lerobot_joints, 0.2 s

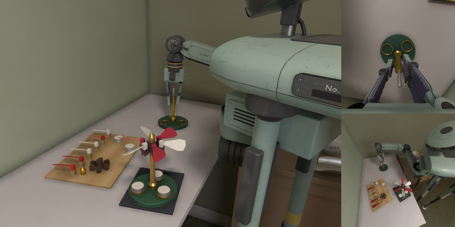R joints 70 106 -73 95 -71 103 -101, 695 -162 974, 1 1 -100, 75 66 2, 23. Torso joints 590. Base. Camera -108 551 1362, 70 -60 -39, -65 -76 1
{"j1.pos": 69.8, "j2.pos": 106.5, "j3.pos": -73.5, "j4.pos": 95.3, "j5.pos": -71.3, "j6.pos": 103.2, "j7.pos": -100.7, "grip.pos": 19, "t1.pos": 590.1, "forward.pos": 0.0, "left.pos": 0.0, "turn_left.pos": 0.0}

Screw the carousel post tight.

{"j1.pos": 69.5, "j2.pos": 106.7, "j3.pos": -73.6, "j4.pos": 94.6, "j5.pos": -70.8, "j6.pos": 103.5, "j7.pos": -131.5, "grip.pos": 19, "t1.pos": 589.1, "forward.pos": -0.2, "left.pos": 0.0, "turn_left.pos": 0.0}
